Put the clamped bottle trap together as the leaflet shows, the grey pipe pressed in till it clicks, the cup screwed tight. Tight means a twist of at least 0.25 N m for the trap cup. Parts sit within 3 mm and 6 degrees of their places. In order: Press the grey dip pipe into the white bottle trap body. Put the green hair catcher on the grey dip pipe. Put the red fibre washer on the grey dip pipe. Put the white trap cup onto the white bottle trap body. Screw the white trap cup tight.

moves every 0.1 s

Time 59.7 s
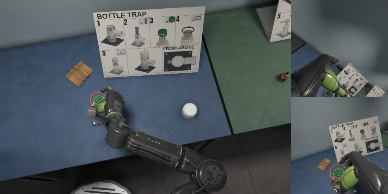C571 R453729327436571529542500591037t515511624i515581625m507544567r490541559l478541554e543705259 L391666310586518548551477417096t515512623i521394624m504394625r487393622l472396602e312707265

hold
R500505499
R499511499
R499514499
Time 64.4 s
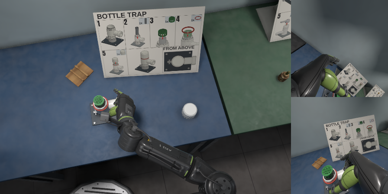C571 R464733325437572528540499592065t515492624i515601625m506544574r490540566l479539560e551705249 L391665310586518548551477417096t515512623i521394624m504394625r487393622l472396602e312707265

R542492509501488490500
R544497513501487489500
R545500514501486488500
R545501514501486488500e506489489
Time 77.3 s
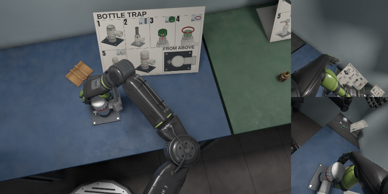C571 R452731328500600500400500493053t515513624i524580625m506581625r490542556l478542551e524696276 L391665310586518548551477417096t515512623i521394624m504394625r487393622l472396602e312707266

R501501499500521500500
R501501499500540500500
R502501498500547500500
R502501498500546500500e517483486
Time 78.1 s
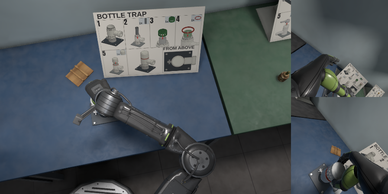C571 R452731328500600500443500582053t516513624i523581625m506581625r490543556l478542550e532687270 L391665310586518548551477417096t515512623i521394624m504394625r487393622l472396602e312707265

R500501498500550499500t500516498m500491498
R500501498500554500500
R500501498500556500500
R500501498499557499500e453490522
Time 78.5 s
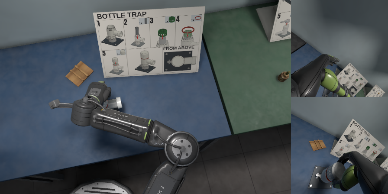C571 R452732328500600500514500599053t515513624i523581625m506581625r490543556l478542550e520683277 L391666310586518548551476417096t515512623i521394624m504394625r487393622l472396602e312707266

R499501497499557499500e449479517
R499501497499556499500e446468510
R499501497499556499500e443465504
R499501497499556499500e444474502
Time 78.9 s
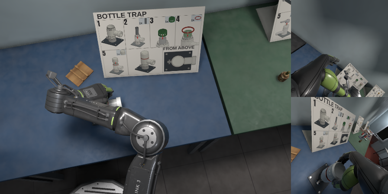C571 R452732328500600499588500548053t515513624i523581625m506581625r490543556l478542550e498671282 L391666310586518548551477417096t515512623i521394624m504394625r487393622l472396602e312707266

R498501498499557500500e448489502
R498500498500557500500
R499501497499556500500e464516505
R499501497499550500500e466509501
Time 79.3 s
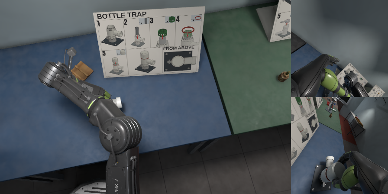C571 R452732328500600499594499466053t516514624i523581625m507581625r490543556l478542550e480671283 L391666310586518548551477417096t515512623i521394624m504394625r487393622l472396602e312707266

R498501498499540500500e468504498
R498501498500533501500i500491500e473502497
R498500498500529501500t499515499e475503496
R497500498500519501500t499515498e481504498
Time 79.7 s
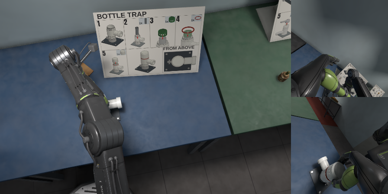C571 R453732328500600499568499426053t516514624i524581625m507581625r490543556l478542550e468672282 L391665310586518548551477417096t515512623i521394624m504394625r487393622l472396602e312707266

R497500498500508501500t499516498
hold
hold
R501499498500500500500
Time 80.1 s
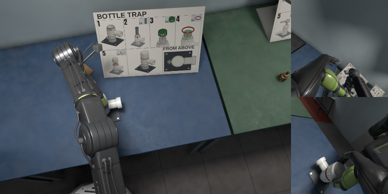C571 R453732328500600499558499419053t516514624i524582626m507581625r490543556l478542550e467672282 L391665310586518548551477417096t515512623i521394624m504394625r487393622l472396602e312707266

hold
R500499498
hold
R501499498500500500500
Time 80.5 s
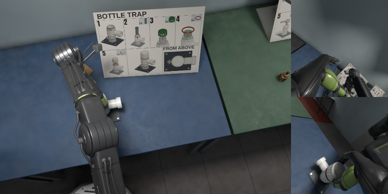C571 R453732328501600499558499419053t515514624i524581626m507581625r490543556l478542550e467672282 L391666310586518548551476417096t515512623i521394624m504394625r487393622l472396602e312707266

hold
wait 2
R499500498500498501500t499512499i499493499m500493499
R498501498500496502500t500505500i500497500m500497500
R498501498500489501500t500499500i500501500m500501500e503499500
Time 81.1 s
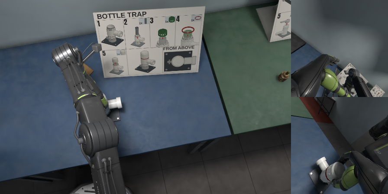C571 R453732328501600499559499420053t516513624i524581625m507581625r490543556l478542550e467671282 L391665310586518548551477417096t515512623i521394624m504394625r487393622l472396602e312707266

R498501498500480501500t499497500i500503500m500503500e508496500
R500501498500467500500t499495500i500504500m500505500e516491499
R502500499501455500500t499492500i500506500m500508500r500499502l500499501e526489500
R502498499501450500500t499494500m500505500r500498506l501498505e535493501
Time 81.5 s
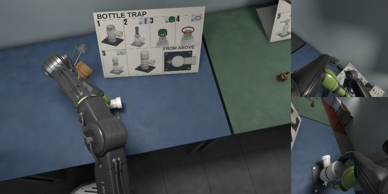C571 R452733328500600498590499456064t515508625i524587626m507587625r490542556l478542551e474668282 L391666310586518548551476417096t515512623i521394624m504394625r487393622l472396602e312707266

R501497499502449500500t500497500i499502500m500502500r500499504l500498504e535492499
R501498500502449500500r500499507l501499506
R501499499501449500500i500499500
R501499499501449500500i500499500r500499504l501500504
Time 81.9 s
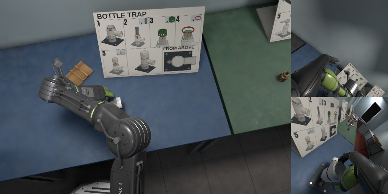C571 R452732328500600500595500531069t515505625i524589626m507589625r490540564l479539557e489663280 L391665310586518548551477417096t515512623i521394624m504394625r487393622l472396602e312707266

R501499499501449500500r500500502l500500502e538488488
R502499499501449500500
R502499499501450500500e544498486
R502499499501449500500
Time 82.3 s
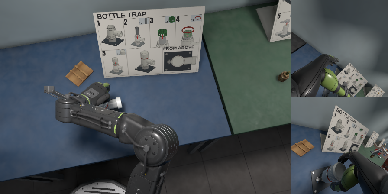C571 R452732328500600501547499588069t515505625i524589626m507589625r490540566l478539559e507659274 L391665310586518548551477417096t515512623i521394624m504394625r487393622l472396602e312707266

R502499499500449500500e544510485
R502500499500450500500
R502500500500452501500e537517486
R502500500500456501500
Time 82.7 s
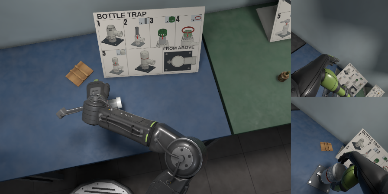C571 R452732328500600501474499597069t515505625i524589626m507589625r490540566l478539559e525665268 L391665310586518548551477417096t515512623i521394624m504394625r487393622l472396602e312707266

R502499500501461501500
R501499500501463501500
R501500500500464500500e512531503
R501500499500464500500e506541509
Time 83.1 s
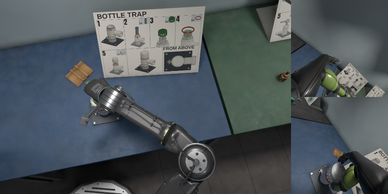C571 R452732328499600501427499568069t515505625i524589626m507589625r490540566l478539559e532675267 L391665310586518548551477417096t515512623i521394624m504394625r487393622l472396602e312707266

R502500499500461500500e500550513
R502500499500456500500e489549517
R501500498500452500500
R500499498501449500500
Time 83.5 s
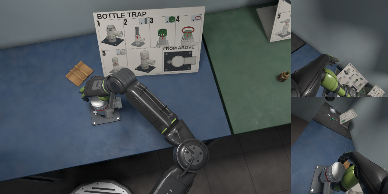C571 R452732328499600500402499521069t515505625i524589626m507589625r490540566l478539559e528693274 L391665310586518548551477417096t515512623i521394624m504394625r487393622l472396602e312707265

R499498499501454501500
R499499499501474501500
R500499498500491500500
R502499498500499499500
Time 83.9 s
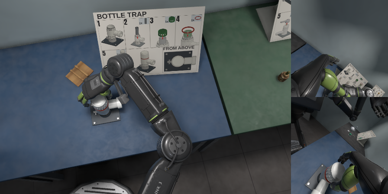C571 R452732328497600499405497469069t515505625i524589626m507589625r490540566l478539559e518696279 L391666310586518548551476417096t515512623i521394624m504394625r487393622l472396602e312707266

hold
R501499499
hold
hold
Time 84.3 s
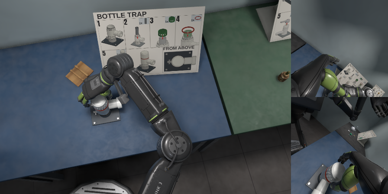C571 R452732328498600499405498470069t515505625i524589626m507589625r490540566l478539559e518695279 L391665310586518548551477417096t515512623i521394624m504394625r487393622l472396602e312707265

hold
R501498499t500508500i500492500m500492500
R502496498t500511500i500489500m500488500
Rt500511500i500489500m500488500
R501498499500503500500t500500499i500502500m500501500
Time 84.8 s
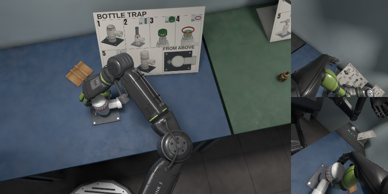C571 R452732328498600500405498470054t515511625i524580626m507580626r490540566l478539559e518695279 L391666310586518548551477417096t515512623i521394624m504394625r487393622l472396602e312707265

R501499499500522500500t500506499i500500499m500501499r500500499l501500499e518496491
R502499499501542499500t501513499i499497500m499498499r500500497l501500497
R502498497501548500500t502515499i499495500m499495499
R500498497501546501500t502516498i499490499m500490498r500500497l501500497e526482480
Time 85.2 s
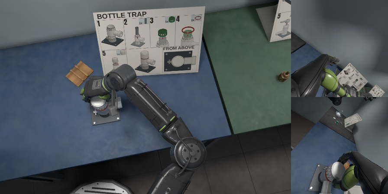C571 R453732328499600501402499518053t514514624i523582626m506582625r490540563l479539557e529693273 L391665310586518548551477417096t515512623i521394624m504394625r487393622l472396602e312706265

R499499498500544501500r500500497l500500498
R499499499500542501500i500489499l500500498e508474489
R499498499501541500500r500500497l500500498
R500498498501541500500t503516498i499492499m500492499l500501498
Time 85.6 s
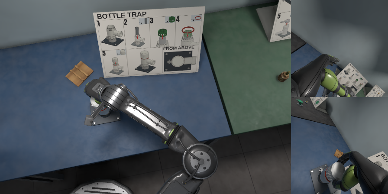C571 R452732328499600501425498566053t513513624i524580625m507580625r490540561l479539555e534682268 L391666310586518548551477417096t515512623i521394624m504394625r487393622l472396602e312707266

R499498498501541501500r500501497l500501498e488479504
R499499499500543500500
R499499499500547500500r500501498l500501498
R499498499501552500500e462484519
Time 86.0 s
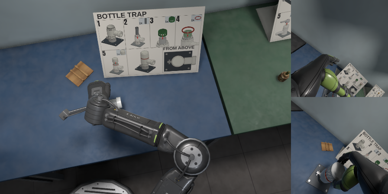C571 R453732328500600501478499598053t513513624i524580625m507580625r490541558l478541552e526675271 L392665310586518548551477417096t515512623i521394624m504394625r487393622l472396602e312707266

R499498499501554499500
R498499499500554499500t504517498r500501499e450490521
R498498499500554500500
R499498499501554499500
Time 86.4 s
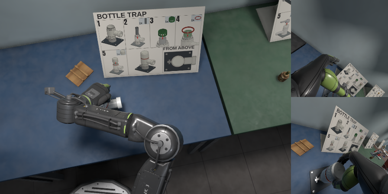C571 R453732328501600501553498584053t513513624i524580625m507580625r490542556l478541551e507671279 L391665310586518548551477417096t515512623i521394624m504394625r487393622l472396602e312707266

R499499499500553499500r499501499e450497511
R498499499500553500500e448487504
R499498499500554500500e450489501
R499498499500554500500
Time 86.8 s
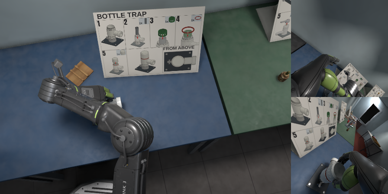C571 R453732328502600500599498511053t514513624i524581625m507580625r490543556l478541551e487668282 L391665310586518548551477417096t515512623i521394624m504394625r487393622l472396602e312707266

R499499499500553500500e464515506
R500499499500550500500e464508502
R500499499500542500500e466502498
R500499499500535500500e468502496
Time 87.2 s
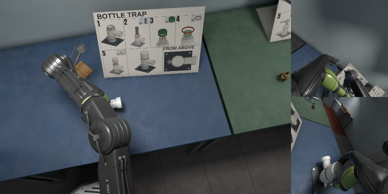C571 R452732328502600498582497443053t515513624i524581625m507580625r490543556l478541551e473671283 L391666310586518548551476417096t515512623i521394624m504394625r487393622l472396602e312707266

R500498499501530500500e472503496
R500498499501518501500t501516498i499490499m499492498
R500498499500506501500
hold
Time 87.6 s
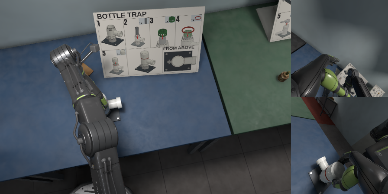C571 R452732328501600498563498422052t515513624i524581625m506580625r490543556l478541551e467672282 L391666310586518548551477417096t515512623i521394624m504394625r487393622l472396602e312707266

R500498498500500500500
hold
hold
R500498499500498500500t500511499i499492500m500494499
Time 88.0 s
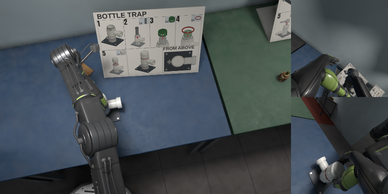C571 R452732328502600498563497422052t515513624i524581625m506580625r490543556l478541551e466672282 L391666310586518548551477417096t515512623i521394624m504394625r487393622l472396602e312707266

R500498499500496500500t500504500i500497500m500498500
R500498498500489500500t500499500i500501500m500501500
R501499498500480500500t500497500i500503500m500503500e506491498
R501499498500467500500t499495500i500504500m500505500e517487499
